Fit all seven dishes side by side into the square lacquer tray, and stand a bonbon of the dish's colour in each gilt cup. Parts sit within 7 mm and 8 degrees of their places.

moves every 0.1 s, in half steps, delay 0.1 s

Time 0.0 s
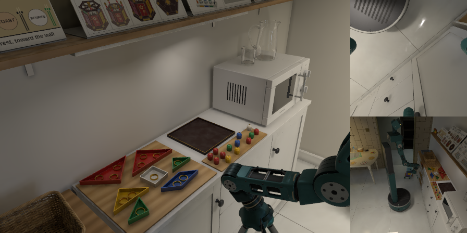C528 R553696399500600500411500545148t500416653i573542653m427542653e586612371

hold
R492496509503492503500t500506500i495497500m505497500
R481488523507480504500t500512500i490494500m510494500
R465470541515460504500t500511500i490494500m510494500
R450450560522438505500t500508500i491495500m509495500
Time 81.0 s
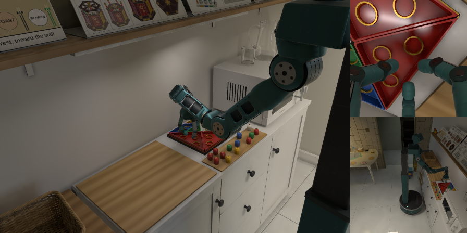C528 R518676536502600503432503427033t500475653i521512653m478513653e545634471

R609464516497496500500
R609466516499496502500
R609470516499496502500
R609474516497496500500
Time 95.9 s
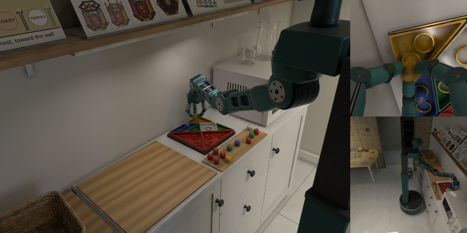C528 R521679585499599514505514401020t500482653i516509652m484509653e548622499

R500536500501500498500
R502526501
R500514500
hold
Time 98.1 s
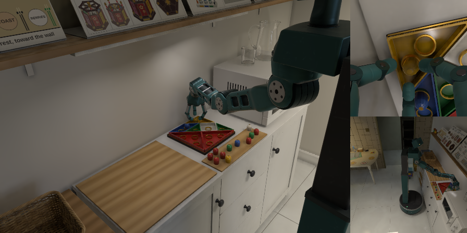C528 R521680584499599515505515401035t500474652i522513653m478513652e548623498

R510486448
R514494425496502499500
R516494409496504499500
R518494395493504499500
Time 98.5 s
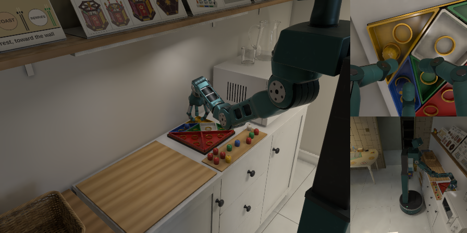C528 R524678570499599513504513401034t500474652i522513653m478513652e551639487

R521494385493504499500
R522494377493504499500
R523496370493504499500
R524500369491504498500
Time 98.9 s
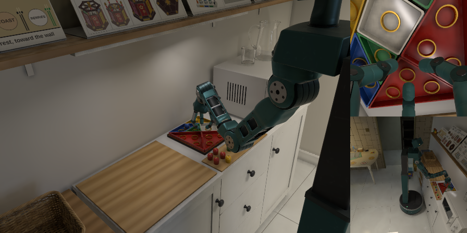C528 R528676544499600509501509400034t500474652i522513653m478513652e556653470

R524502369490504499500
R524504369490504499500
R526506370491504498500
R523510373491504498500
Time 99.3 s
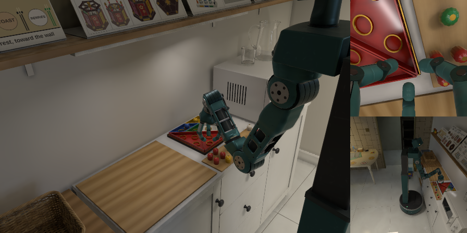C528 R534677515500600505498505400034t500474652i522513653m478513652e562661453

R521510385493506499500
R517508412493504499500
R510506445
R503504474
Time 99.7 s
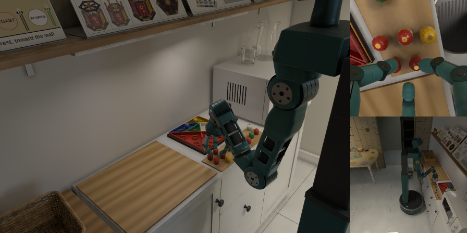C528 R537678496500600501496501400034t500474652i522513653m478513652e568665440

hold
hold
hold
R500520500499502502500
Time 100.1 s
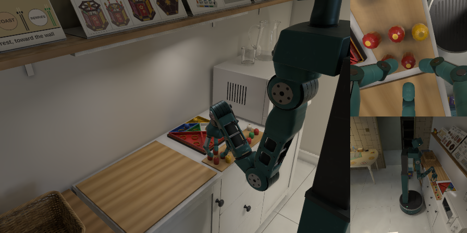C528 R537678495500600500496500400034t500474652i522513653m478513652e569665440

R500540500
R501540498
R500530500
R500516500500500500500
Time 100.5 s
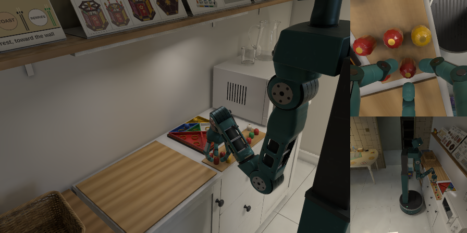C528 R537686495500600500495500400034t500474652i522513653m478513652e572666436

hold
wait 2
Rt500505500i495497500m504498500
hold
Rt500505500i495497500m504498500
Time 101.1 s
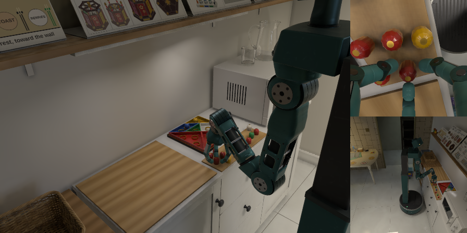C528 R537687495500600500495500400030t500477652i520511653m479512652e572666436

Rt500505500i495497500m504498500
Rt500505500i495497500m504498500
Rt500501500i498499499m501499500
Rt500504497i494497496m505497497
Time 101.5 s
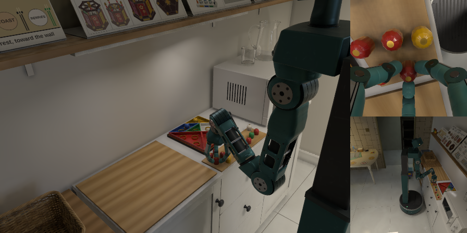C528 R537687495500600500495500400022t500481653i516509654m482510653e572666436

Rt500507496i490494494m509495495
Rt500509496i488493494m511493494
hold
R500492500
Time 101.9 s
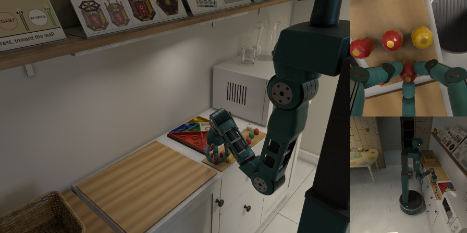C528 R537687495500600500495500400021t500482652i515509652m483510652e572666436

R500482500
R500468500
R500456500
R491448526500504500500
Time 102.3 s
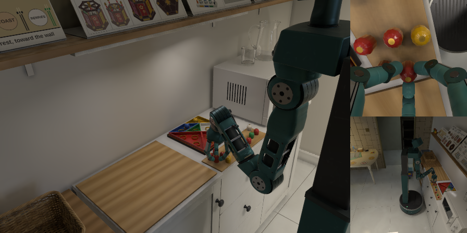C528 R537682495500600500495500400020t500482652i515509652m483510652e570665439

R479448571500512500500
R468462606498516499500
R458484621498516499500
R452500625500514500500
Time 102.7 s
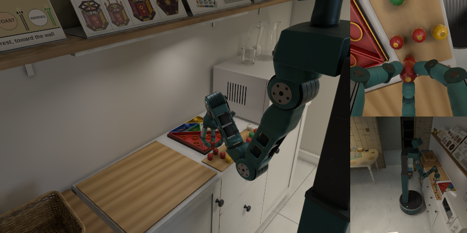C528 R532672511500600499486499401020t500482652i515509652m483510652e557659458

R451508623503512500500
R452514616503512500500
R454522608503510500500
R465526585503508503500
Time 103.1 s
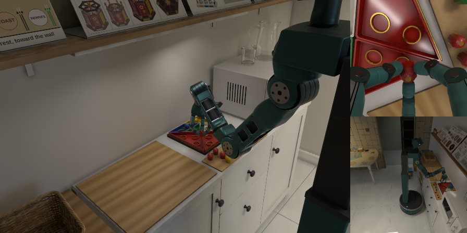C528 R522675537501600498477499403020t500482652i515509652m483510652e548647474

R476526553503504503500
R488518527
hold
R499502502
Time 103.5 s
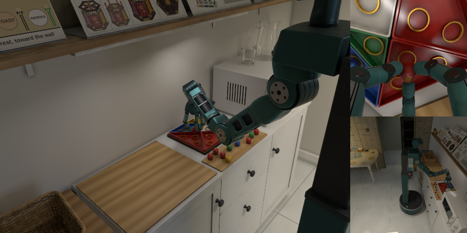C528 R518679548500600499475499403020t500482652i515509652m483510652e546643479

hold
hold
hold
R500518497
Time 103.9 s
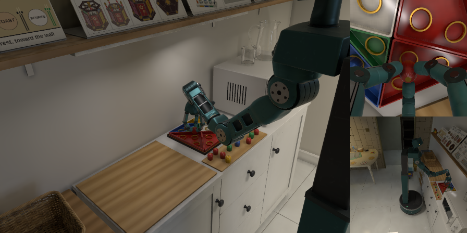C528 R518679548500600500475500403020t500482652i515509652m483510652e547644478

R498536496
R498538496
R498526499
R500514500
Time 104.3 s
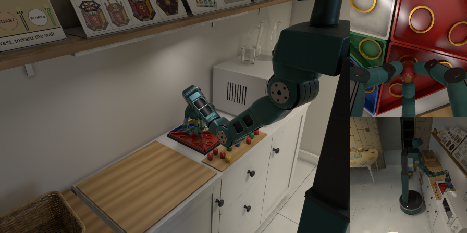C528 R517685547500600500475500403020t500482652i515509652m483510652e547645477

hold
hold
hold
Rt500504499i495497498m505497498
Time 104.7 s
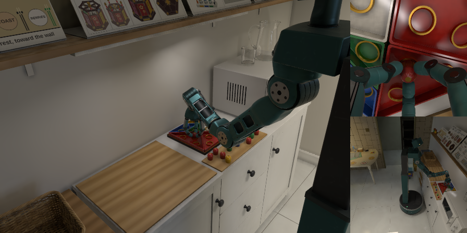C528 R517687547500600500475500403020t500482652i515509652m483510652e548645476

Rt500501500i499500500m501500500
Rt500499500i501500500m499500500
Rt500499500i501501500m499501500
Rt500498499i502501499m498501499
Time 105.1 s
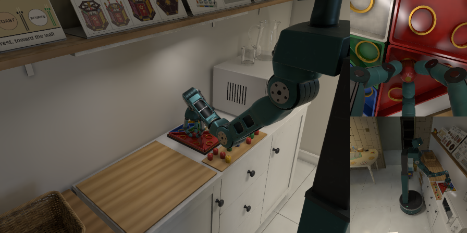C528 R517687547500600500475500403024t500480653i516509653m482511653e548645476

Rt500497499i502501499m498501499
Rt500495500i505503500m496502500
Rm498501500
hold
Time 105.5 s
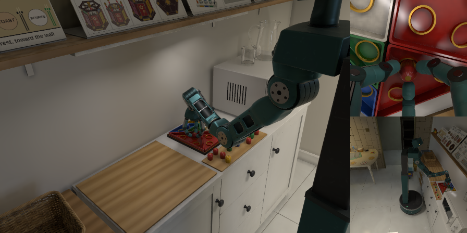C528 R517687547500600500475500403031t500476652i520511652m479512652e548645476

Rm500500501
R500496500
R500486500
R500474500
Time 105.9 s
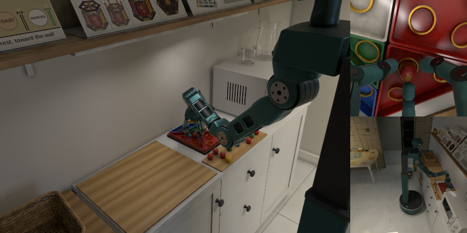C528 R517686547500600500475500403034t500475652i522513653m478513653e547645477

R500466500
R526466506500508500500
R578476516500520500500
R616484524500530500500
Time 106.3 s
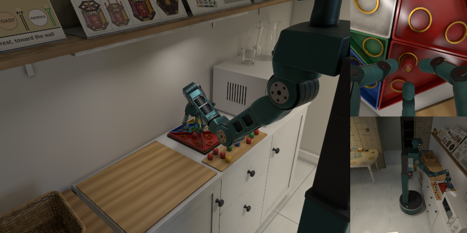C528 R521679548500600500471500404034t500475652i522513653m478512653e550645478

R627488526500532500500
R626490525498532499500
R626494525498532499500
R624498526501532498500
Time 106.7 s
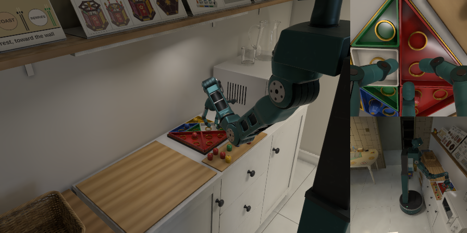C528 R549677553499600500449499414034t500475652i522513653m478512653e561646482

R624502526501532498500
R623504525498530499500
R620506522498530499500
R598506520501526498500
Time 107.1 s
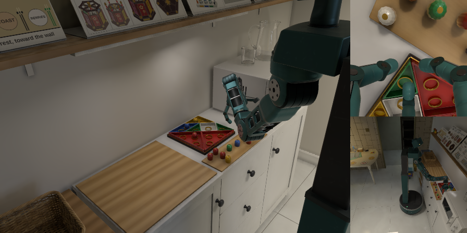C528 R576677559499600499430499428034t500475652i522513653m478512653e572644487

R568506513501518498500
R536504507
R513500503501502498500
hold
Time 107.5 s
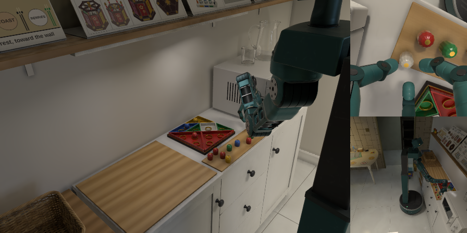C528 R589678561500600500423500437034t500475652i522513653m478512653e576643488

hold
hold
R499520502
R499540502
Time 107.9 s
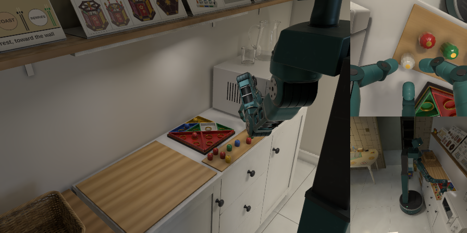C528 R589678561500600500423500437034t500475652i522513653m478512653e576643488

R497542500
R497530500
R500516500
hold
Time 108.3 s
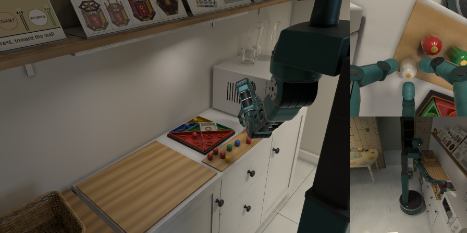C528 R588686562500600500423500437034t500475652i522513653m478512653e576645486

hold
hold
Rt500505500i495497500m505497500
hold
Rt500505500i495497500m505497500
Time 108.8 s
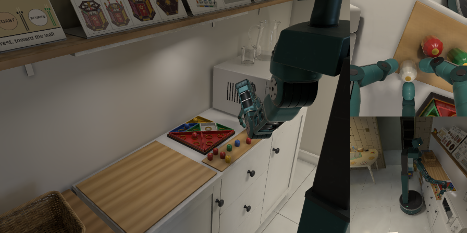C528 R588687562500600500423500437029t500477653i520511653m481511653e576645486

Rt500505500i495497500m505497500
Rt500505500i495497500m503498500
Rt500502499i496498498m504498498
Rt500505497i492496495m508495495
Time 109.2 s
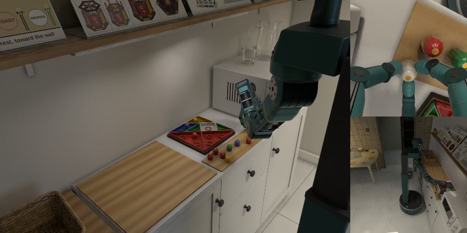C528 R588686562500600500423500437022t500481653i516509654m483510654e576645486

Rt500508496i490494494m512493494
R500496500t500506497i492495496m509495496
R500486500
R500474500
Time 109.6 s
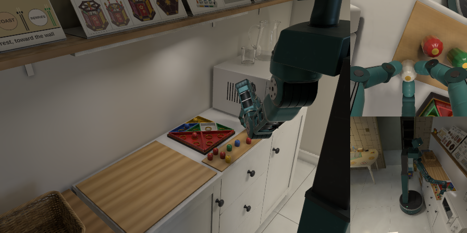C528 R588686562500600500423500437021t500481652i516509653m484509653e576644487

R498464499
R475466502500494500500
R428474508500480500500
R396482512500470500500
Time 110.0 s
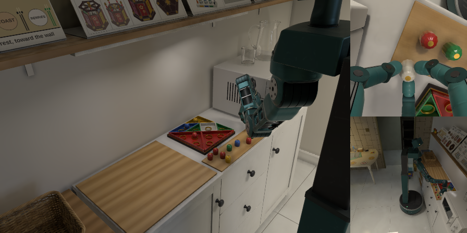C528 R587680562500600500424500435021t500481652i516509653m484509653e575643488

R386488511500468500500
R386494511500468500500
R388498512499468502500
R390502512499468502500
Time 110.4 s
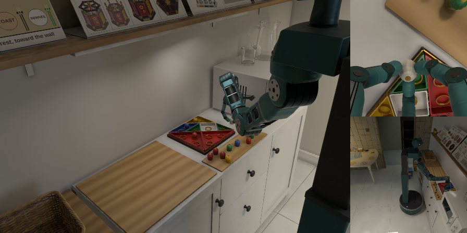C528 R563677564500600500441501420021t500481652i516509653m484509653e565641489

R394508510500468500500
R411510509502474501500t500507497i491494495m510494495
R438508505502482501500t500508497i490494495m511493494
R466504503502490501500t500509496i489493494
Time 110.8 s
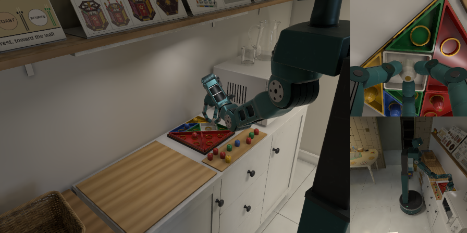C528 R539679567500600500462500408021t500481652i516509652m484509653e554636491

Rm511493494
Rm511493494
Ri490493495m511493494
R500500500
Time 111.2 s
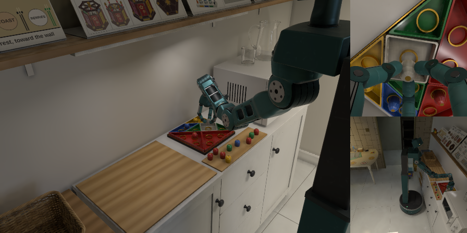C528 R536679567500600500464500407020t500481652i515509652m484509653e554636491

R500510500
R500528500
R501536498
R501532498
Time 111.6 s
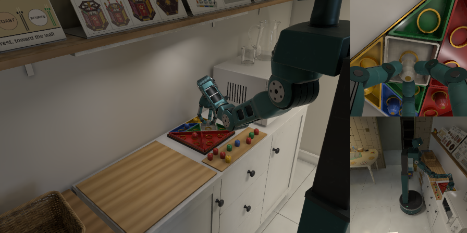C528 R536683567500600500464500407020t500481652i516509652m484509653e554637490

R501520498
R500508500
hold
hold
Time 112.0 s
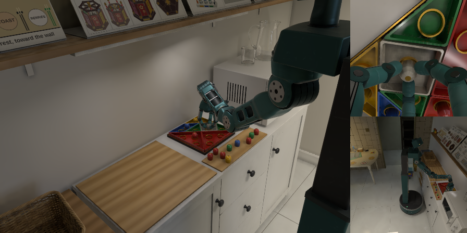C528 R537687567500600500464500407020t500481652i516509652m484509653e554637489

hold
Rt500504498i495496497m506496497
Rt500501500i499500500m501500500
Rt500499500i501500500m499500500
Rt500498500i501501500m499501500
Rt500498500i502501500m498501500
Rt500498500i502501500m498501500
Rt500496500i504503500m495503500
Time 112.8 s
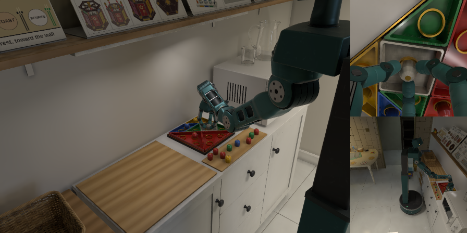C528 R537686567500600500464500407026t500478653i518510653m482510653e554637489

Rt500497500
hold
hold
R500496500
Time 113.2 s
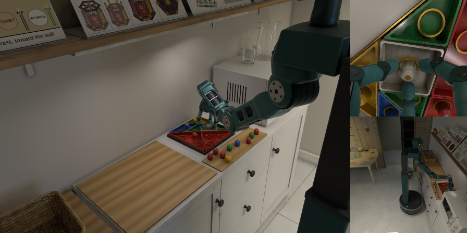C528 R537686567500600500464500407034t500475653i522512653m478513653e554637489

R500486500
R500474500
R500466500
R498468480498496499500
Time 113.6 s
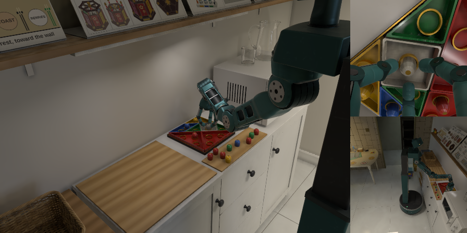C528 R537682567500600500464500407034t500475653i522513653m477513653e554636490

R495476444498492499500
R494486411500488500500
R491488393500486500500
R490490384497484500500
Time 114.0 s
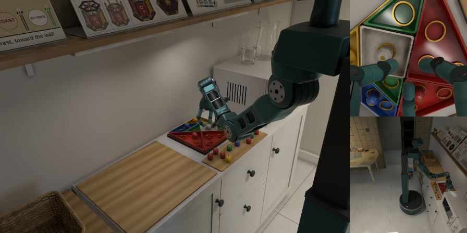C528 R535677550500600501472501404035t500475653i522513653m477513653e555647478

R490492382497482500500
R491498380497482500500
R491502380497484500500
R491506380498484499500
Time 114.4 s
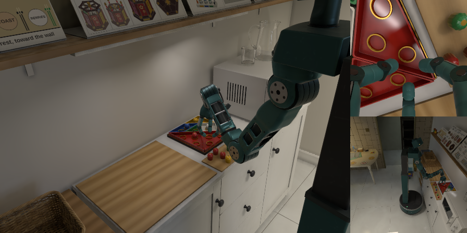C528 R533676525499600501484501401035t500475653i522513653m477513653e558658461

R492508386498484499500
R493508405497486500500
R496506434496490499500
R497506463
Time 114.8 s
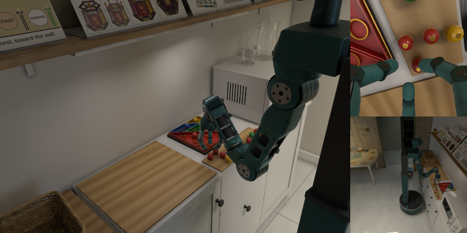C528 R532678504500600501494500400035t500475653i522513653m477513653e563663448

R499504486498498499500
hold
hold
R497520500499500502500
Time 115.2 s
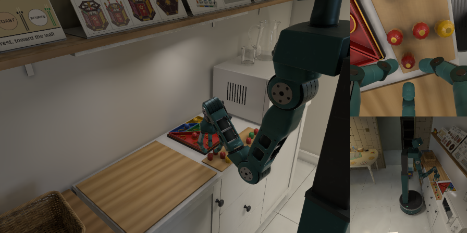C528 R532678503500600500495500400035t500475653i522513653m477513653e563663447

R497540500
R500542500
R501530498
R501516498
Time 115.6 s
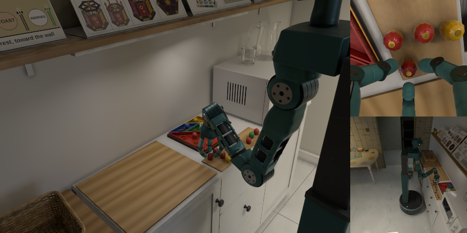C528 R531686503500600499495499400035t500475653i522513653m477513653e566664443

hold
hold
R500500500t500503500i497498500m504498500
Rt500505500i495497500m506497500
Rt500505500i495497500
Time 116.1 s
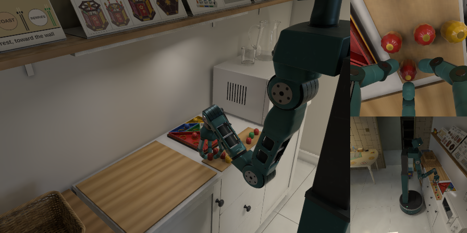C528 R531686503500600500495500400031t500476653i520512653m479512653e566664443

Rt500505500i495497499m506497499
Rt500505500i495497499m506497499
Rt500501499i498499499m503498499
Rt500504498i494496497m506496497
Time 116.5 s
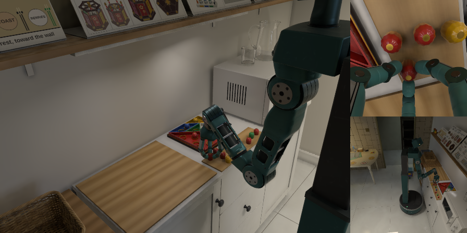C528 R531686503500600500495500400022t500480653i517510653m483510654e567664443

Rt500508496i490494494m510494494
R500498500t500510496i488493494m512493494
R500490500t500509496
R500478500
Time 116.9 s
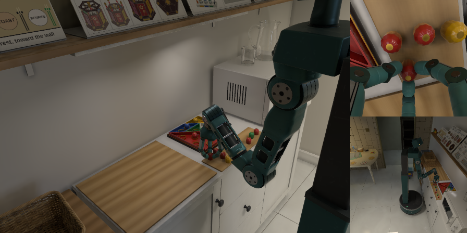C528 R531686503500600499495499400020t500481652i516509652m484509653e566664443

R500466500
R499458510
R503452552500506500500
R507454597500512500500
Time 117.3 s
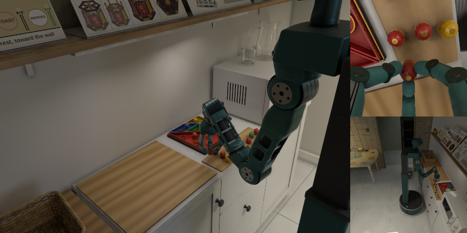C528 R532677507500600500493500400020t500481652i516509652m484509653e562662450

R509470626498516499500
R510490637500518500500
R511508632502518501500
R510520618503516500500
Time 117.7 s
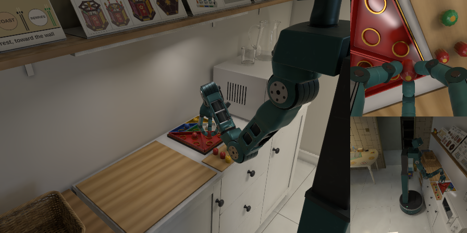C528 R534674535500600499481498402020t500481652i516509652m484509653e556653470

R506528583503512500500
R503528547503508500500
R500520518
hold
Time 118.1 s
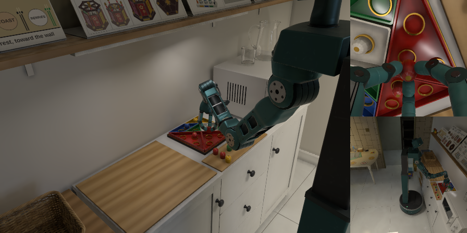C528 R535679548500600499474499403020t500481652i516509652m484509653e556649477

hold
hold
R500518500
R500536500
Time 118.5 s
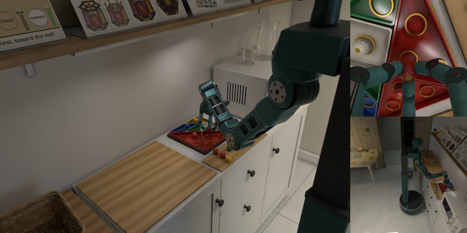C528 R535680548500600500474500403020t500481652i516509652m484509653e556649476

R501538498
R501526498
R500512500
R500504500
